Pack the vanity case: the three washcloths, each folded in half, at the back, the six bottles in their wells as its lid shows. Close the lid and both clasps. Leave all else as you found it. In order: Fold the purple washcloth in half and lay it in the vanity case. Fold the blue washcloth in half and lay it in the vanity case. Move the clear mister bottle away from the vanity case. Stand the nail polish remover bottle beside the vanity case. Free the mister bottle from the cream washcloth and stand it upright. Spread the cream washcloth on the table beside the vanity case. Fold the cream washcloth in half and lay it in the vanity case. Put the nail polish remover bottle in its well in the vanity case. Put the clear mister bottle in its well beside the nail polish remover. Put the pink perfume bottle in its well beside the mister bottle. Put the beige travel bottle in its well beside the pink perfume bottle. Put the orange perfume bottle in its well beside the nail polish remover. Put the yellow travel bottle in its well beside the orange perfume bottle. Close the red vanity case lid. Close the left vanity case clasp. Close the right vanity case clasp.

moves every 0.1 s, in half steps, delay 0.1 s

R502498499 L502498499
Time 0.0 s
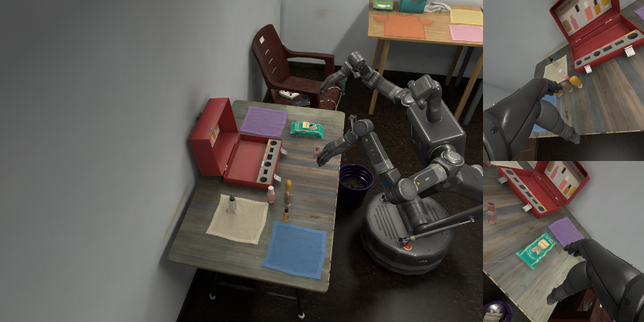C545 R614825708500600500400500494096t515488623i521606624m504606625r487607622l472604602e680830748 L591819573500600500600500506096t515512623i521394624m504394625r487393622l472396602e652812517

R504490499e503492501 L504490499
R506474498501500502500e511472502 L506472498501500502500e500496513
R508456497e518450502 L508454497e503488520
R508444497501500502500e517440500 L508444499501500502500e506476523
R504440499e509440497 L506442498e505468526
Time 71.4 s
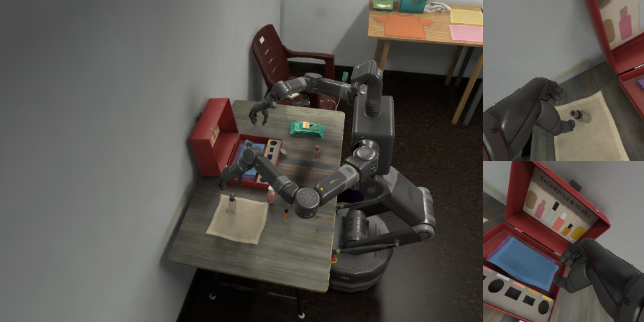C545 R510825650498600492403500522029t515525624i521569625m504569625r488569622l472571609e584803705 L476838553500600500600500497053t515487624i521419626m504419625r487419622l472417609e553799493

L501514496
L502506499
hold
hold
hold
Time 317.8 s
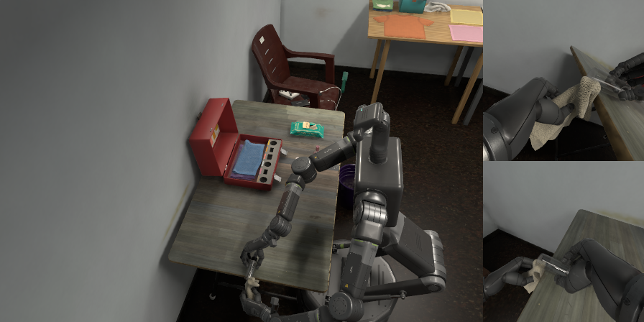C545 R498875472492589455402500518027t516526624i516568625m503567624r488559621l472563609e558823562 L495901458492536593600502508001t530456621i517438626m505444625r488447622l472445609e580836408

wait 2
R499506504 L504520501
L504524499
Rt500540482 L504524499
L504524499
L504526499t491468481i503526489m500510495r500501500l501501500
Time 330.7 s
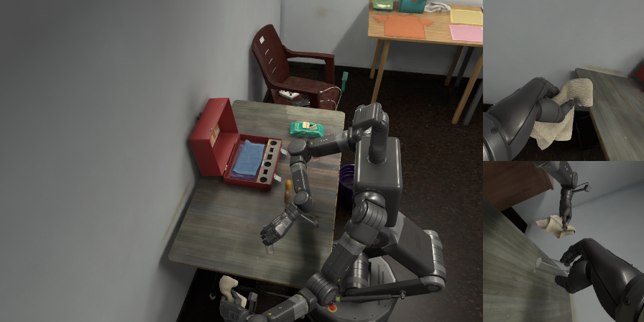C545 R517855491436577497465468412026t513526624i519567625m504567625r487559621l472563609e557822593 L478857432504561579600500495000t534451619i518439626m505451622r488450622l473447609e560848435

R524504513518478515500i499476491m500486494r500499499 L486456526490504501500e457482536
R524504515518478515500t507540483i494482494r501494498l501498500 L486456526490506501500e460482531
R524504515517480518500t509540483 L486458526489506499500e463480528
R525504512517480518500t508532488i496483494m500487495r500496499 L486458526489504499500e466478524
R524502513518478515500t507528491m501489496r500499500 L486456526490504501500e468476524
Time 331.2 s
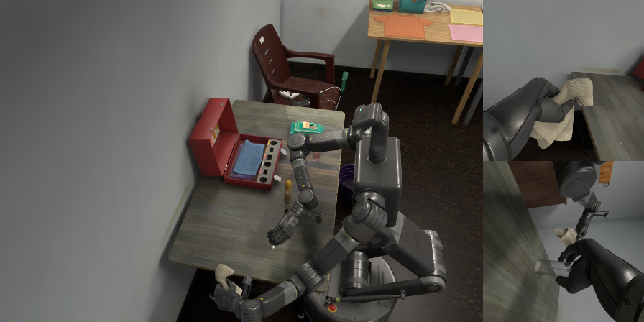C545 R522856494426567496485477404026t511526624i523567626m503568625r487559621l473562609e556818597 L474848437506567574600500491000t534451619i518439626m505451622r488450622l473447609e551845442

R524504515518478515500r500502500 L488458525492504501500e469478521
R524504515517480518500r500503501 L486456526492504501500e471476521
R522504516517480518500t504529490r500501500 L486456528492504501500e471474521
R522502514516480516500r501497499 L486458528490504501500e473474520
R521506512518480515500 L488462532490504501500e476476521
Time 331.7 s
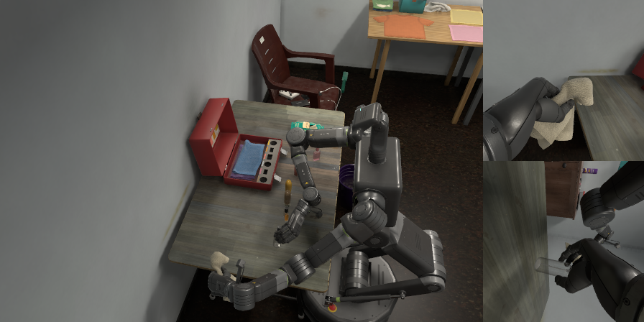C545 R528857497417555490508494401027t514526624i522567626m504567625r487560621l473562609e555810602 L469837444509573568599500488000t534451619i518439626m505451622r488450622l473447609e542837450

R518506511516480516500 L488464538490504501500e478478527
R516506509512486511500t505529490r500499500 L489470546490504501500t488472483e481484532
R511508509506494504500 L491476552490506501500e483488538
R506510504 L493480560489506504500e487492543
R503510501r500501500 L493482564489504504500e490496546
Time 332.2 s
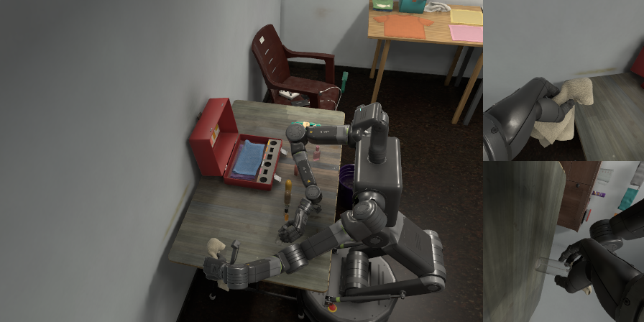C545 R532859499414548485520506402027t515525624i522567626m504567625r488559621l473562609e555808603 L466830455511579560599499483000t534450619i518439626m505451622r488450622l473447609e537833459

R503510501 L494484568488504502500e491496548
R503512501 L495486570488504502500e491496548
R503510501m500490496r500498500 L495486570488504502500i502528488e493494547
R503510501 L494488568488506502500e494492544
R503508501 L495488559491504503500e496492537
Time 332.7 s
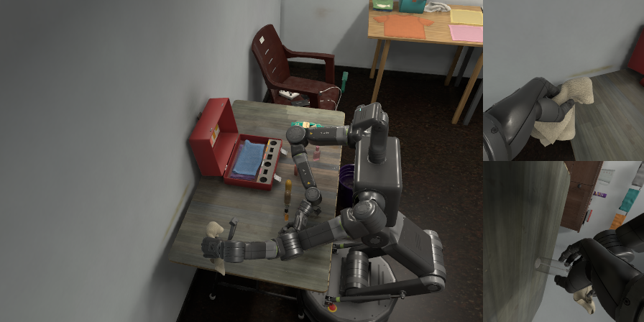C545 R532863499414549485520506402027t515526624i522568626m503567625r487559621l473562609e555811603 L463827473511585551598499479000t534450619i518439626m505450622r488450622l473447609e535832472

R503506501r500502500 L496490548492504503500e498494532
R502504499 L497492535494502502500
R502502499 L500494523
Rm501491497r500498499 L502494512498500501500
R503498501 L502496506
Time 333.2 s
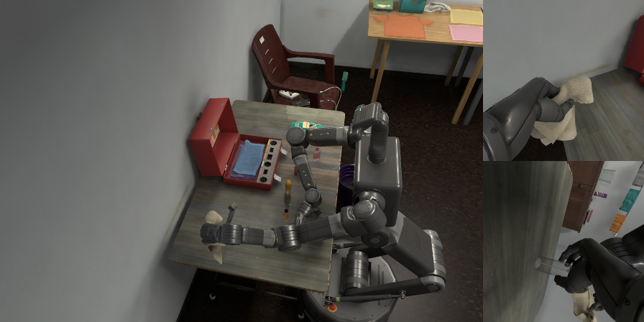C545 R532865499414549485520506402027t515526624i522568626m503567625r487560621l473562609e556812602 L462825482511588546597500477000t534449618i518438626m505450622r488450622l473447609e535831477

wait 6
L503496501
hold
hold
hold
R501496502499500496500
R499496503497500492500
R495496504497500491500
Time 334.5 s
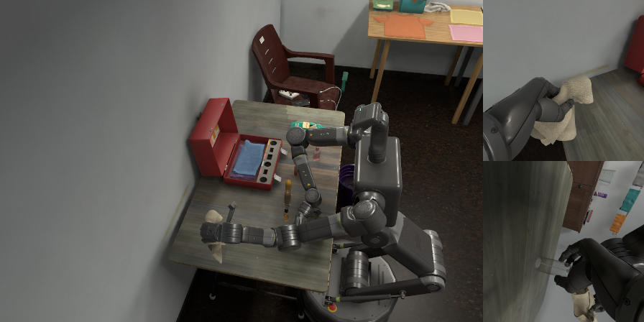C545 R532865499415550485520505402027t515526624i522568626m503567625r487559620l473562609e556811603 L462825483511588546597500477000t534449618i518438626m505450622r488450622l473447609e535831477

R495494504497500492500
R497494503497500492500
R498496501497500491500
R496498501497500491500
R497496503497500492500
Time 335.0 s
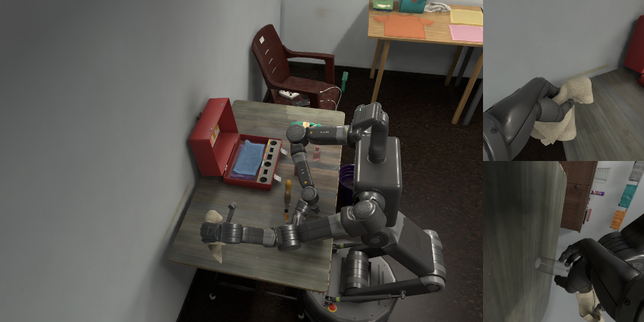C545 R530864499419557483521500402027t515526624i522568626m503567625r487559620l473562609e556809605 L462825483511588546597500477000t534449618i518438626m505450622r488450622l473447609e535831477

R495496504497500492500
R497496503497500492500t505529490i498480494
R499498503
R501500502
R503502501
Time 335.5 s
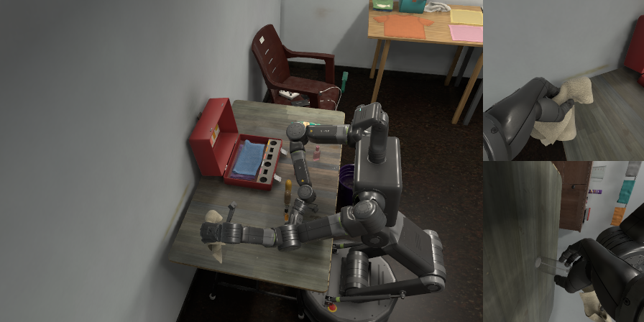C545 R529864500423561482520498402027t516526624i521568626m503567625r487558620l473562609e555808605 L462825483511588546597500477000t534449618i518438626m505450622r488450622l473447609e535831477

R503504501
hold
R502502499
R502502499
R503502501
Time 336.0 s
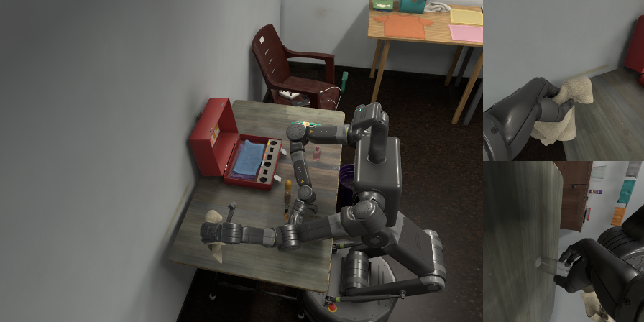C545 R529865500423561482521498402027t516526624i521568626m503567625r487558620l473562609e556809605 L462825483511588546597500477000t534449618i518438626m505450622r488450622l473447609e535831477

R503498501t503533488i499477492m502490496
Rt504535486i499476491m502489496r500499500
R501498502
hold
hold
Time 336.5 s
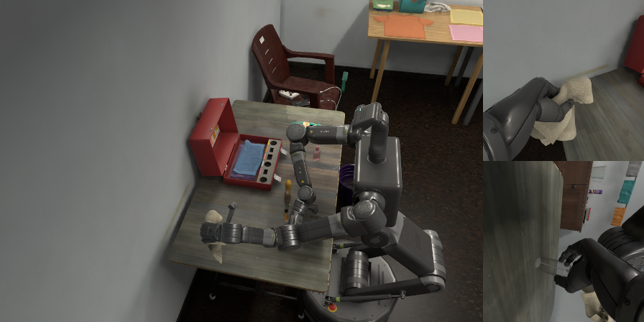C545 R529865500423561482521498402026t516526624i522568626m504567625r487558620l473562609e556809605 L462825483511588546597500477000t534449618i518438626m505450622r488450622l473447609e535831477

hold
L501492502499500503500
L499488503498502507500
L496480506498504513500e500502487
L493472509498506520500e502504480
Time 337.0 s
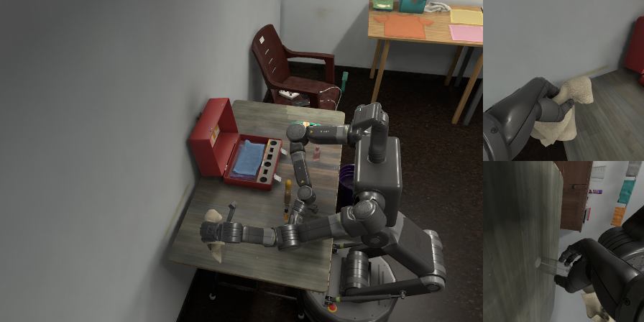C545 R529865500423561482520498402026t516526624i522568626m504567625r487558620l473562609e556809605 L461823483508589545597504475000t534449618i517438626m505450622r488450622l473447609e535831476

L489464510498508526500e501504478
L487460511498510530500e500502477
L485456512497512533500e501502472
L484452514495512535500e501500472
L484452516495512535500e500500475
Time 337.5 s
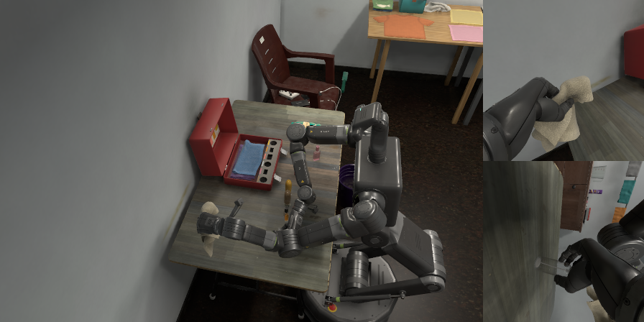C545 R529865500423561482520498402026t515526624i522568626m504567625r487558620l473562609e556809605 L456813486487590542589529465000t535448618i517438626m505451622r488450622l473447609e535832470

L487454517497512535500
L491452518500514536500
L496450525500514536500m500506497
L499452528499514534500
L502452531500514536500e502502499
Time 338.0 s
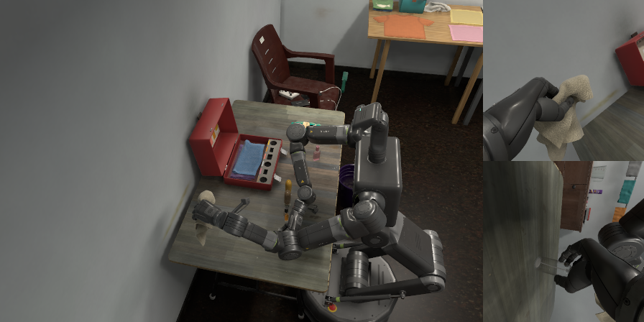C545 R529865500423561482520498402026t515526624i522568626m504567625r487558620l473562609e556809605 L453802491467584544573552456000t535446617i517438626m505451622r488450622l473447609e535832469

L504452530502514535500l500501500e502504489
R503498501 L506454530501514534500e501502496
L509454533503516533500t487477486e501502508
L513452538505516534500e503504503
L518456538507516533500e504508494
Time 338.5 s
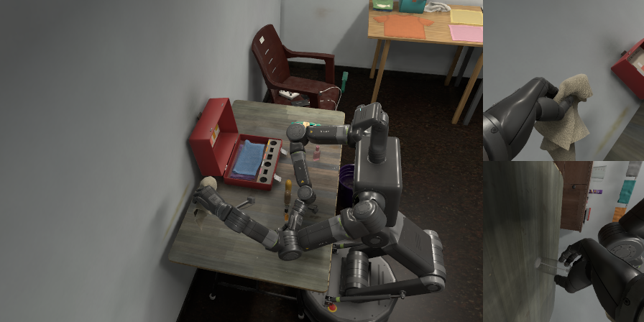C545 R529865500423561482520498402026t515526624i522568626m504567625r487558620l473562609e556809605 L453790499449570551547572448000t536445616i517438626m505452622r488450622l473448609e535832469

L519458536509514531500e504510501
L517466532507512527500e504508501
L516472528507510521500e506506492
L513480519505508513500e504504492
L508486512503506509500
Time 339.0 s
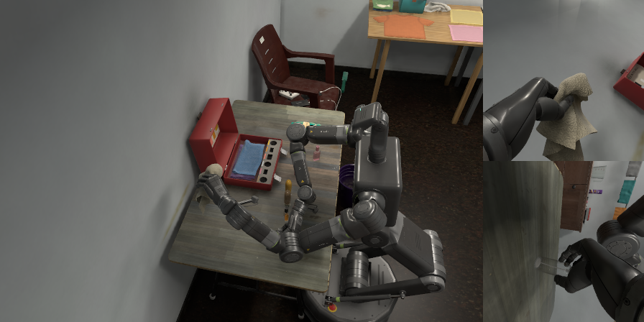C545 R529865500423561482520498402026t515526624i522568626m504567625r487558620l473562609e556809605 L456780508441553561523583449000t537443616i517438626m505453621r488450622l473448609e536834468

Lt486480487
L503496503
hold
hold
hold
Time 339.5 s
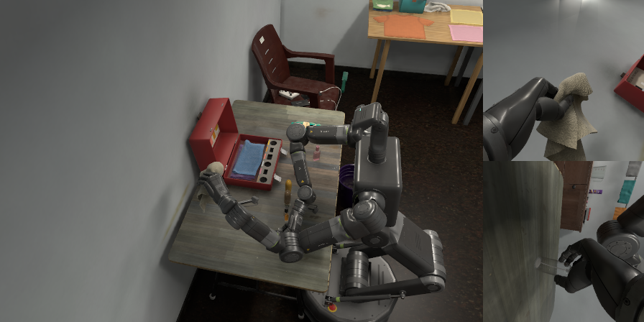C545 R529865500423561482520498402026t515526624i522568626m504567625r487558620l473562609e556809605 L457779509441551563519584449000t537443616i517438626m505453621r488450622l473448609e536834468

hold
hold
hold
hold
hold
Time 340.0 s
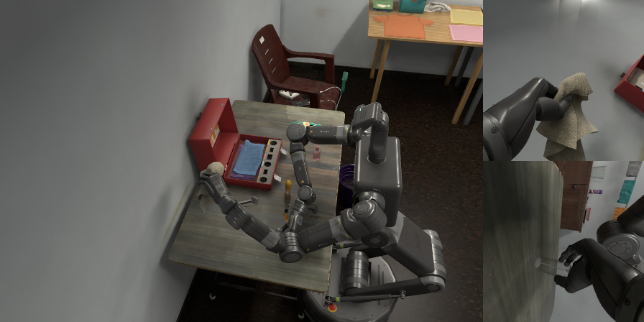C545 R529865500423561482520498402026t515526624i522568626m504567625r487558620l473562609e556809605 L457779509441551563519584449000t537443616i517438626m505453621r488450622l473448609e536834468

hold
hold
hold
Rt505534487i498476491r501498499
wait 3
L503496501e498498537
Le496492573
Le496484586
Rt505536485i498475490r500497499 Le498476585
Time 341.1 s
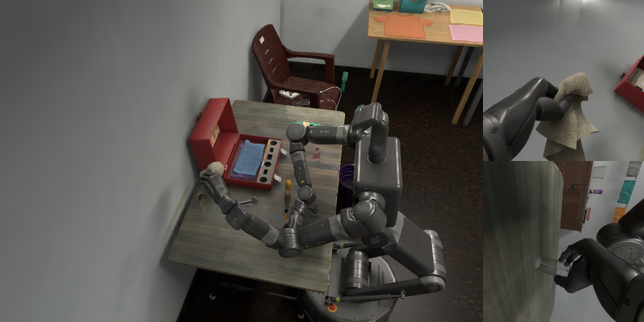C545 R529865500423561482520498402026t516526624i522568626m504567625r488558620l473562609e556809605 L457779508441551563519584450000t537443616i517438626m505453621r488450622l473448609e536832480

Le499468583
Le500462578
L503498501e500456574
Le502452567
Rt505540482i497473489m501488495 Le502446561
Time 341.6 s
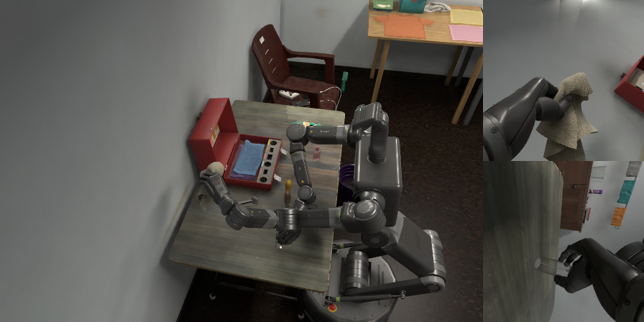C545 R529865500423561482520498402026t516526624i523567626m504567625r488557620l473562609e556809605 L457779509441550563519584450000t537443616i517438626m505453621r488450622l473448609e536822500

Le504442556
Le505448545
Rt506540482i495472488 L503498503
L503498501
hold
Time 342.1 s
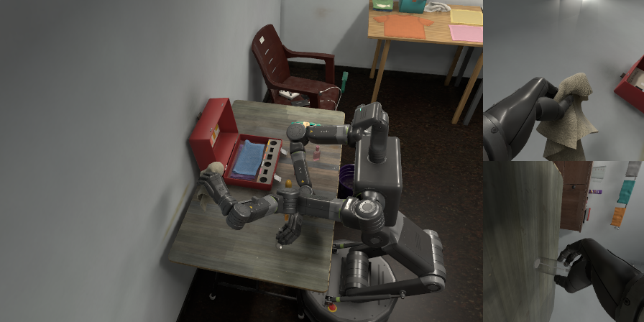C545 R529865500423561482521497402026t516526624i528566625m505567625r488557620l473562609e556809605 L457779509441551563519584450000t537443616i517438626m505453621r488450622l473448609e536812509

hold
Rt507541482i491472488r500499499
hold
R501500502500500500500
Ri504475491m501490496r500501501
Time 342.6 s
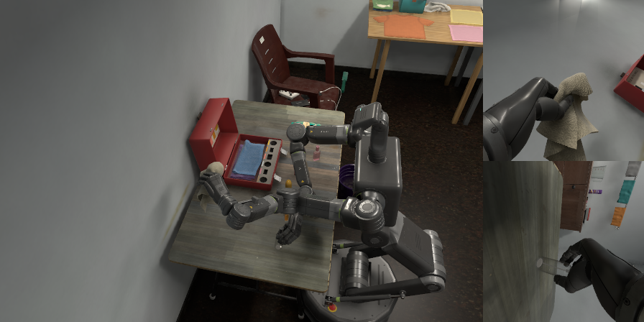C545 R529866500423561482520497402026t519525624i515567625m504565624r488556619l473562609e556809605 L457779509441551562519584449000t537443616i517438626m505453621r488450622l473448609e536812509

hold
Rt501540481i504474490
Rt500539482i501472489m500490496r500501501
hold
hold
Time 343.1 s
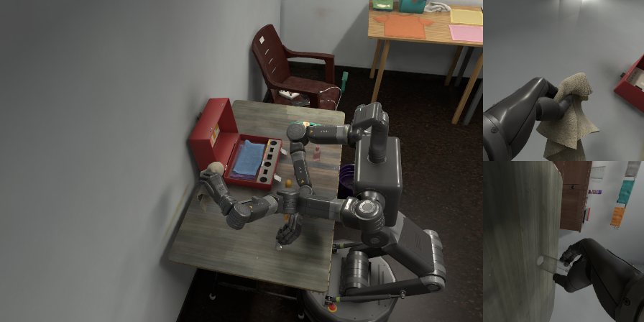C545 R529865500423561482521497402026t519527624i520569626m505567625r488558621l473562609e556809605 L457779509441551562519584449000t537443616i517438626m505453621r488450622l473448609e536812509

Rt501538483i501471489m500488495r500502500
hold
hold
Ri495470488m501487495r500497499
hold
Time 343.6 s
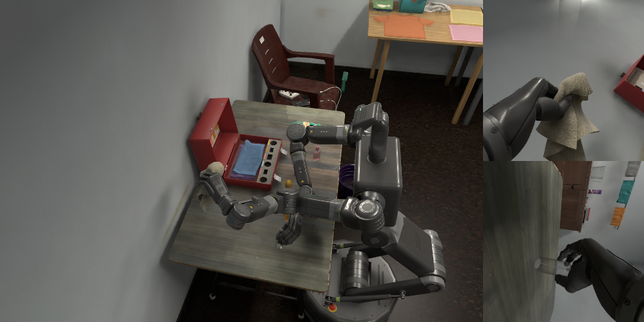C545 R529865500423561482521497402025t515528624i526568626m504568625r488560621l473562609e556809605 L457779509441551562519584449000t537443616i517438626m505453621r488450622l473448609e536812509

Rt507537483i491471487m500485494
Rt509539482i487473487r500500501 L502498499
Rt511539483i492472488r500501500l500499500 L502498493500498500500
Ri498473489m501488495r500503501 L503498484500496500500e496510489
L502500468500492500500e493522475
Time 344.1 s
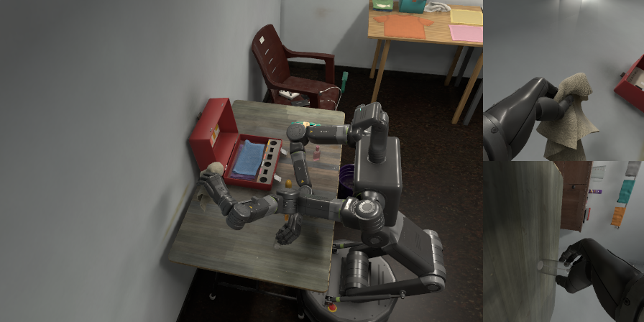C545 R529866500423561482520497402026t516526624i516568625m504566625r488558621l473561609e556809606 L457779508440551562519584450000t537443616i517438626m505453621r488450622l473448609e536813508

Rt503540482i505474491m501490496r500499500l499501500 L499502449501488502500e491530461
L497504431501486502500e490540442
Rt499539482i503473489r500499499 L496506417500482500500e490550423
Ri500471488r500502500 L496508408500480500500e494554411
L495508406501480502500e499552405
